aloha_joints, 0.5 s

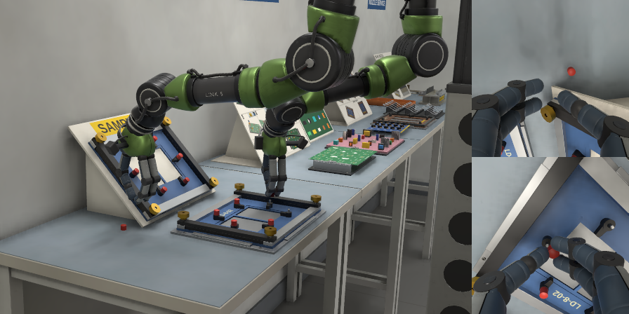R joints -41 -10 88 -41 -79 -84, 355 -75 53, 0 0 -100, -69 72 0, 2, tips 0 -10 146, 12 9 147, -12 10 147. L joints 1 4 78 13 -44 160, 548 213 82, 0 0 -100, 97 -22 0, 15, tips 0 17 145, 12 -16 147, -12 -16 147. Torso joints 825. Base. Camera -228 1308 468, 43 -88 -22, -89 -45 3
[0.019, 0.067, 1.367, 0.228, -0.759, 2.786, 0.12, 0.000, 0.017, 0.145, 0.012, -0.016, 0.147, -0.012, -0.016, 0.147, -0.720, -0.176, 1.533, -0.716, -1.381, -1.463, 0.02, 0.000, -0.010, 0.146, 0.012, 0.009, 0.147, -0.012, 0.010, 0.147, 0.825, 0.000, 0.000, 0.000]

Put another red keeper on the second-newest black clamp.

[0.019, 0.068, 1.366, 0.229, -0.759, 2.786, 0.12, 0.000, 0.017, 0.145, 0.012, -0.016, 0.147, -0.012, -0.015, 0.146, -0.712, -0.171, 1.527, -0.713, -1.358, -1.482, 0.00, 0.000, -0.005, 0.144, 0.012, 0.005, 0.145, -0.012, 0.007, 0.146, 0.825, 0.000, 0.000, 0.000]
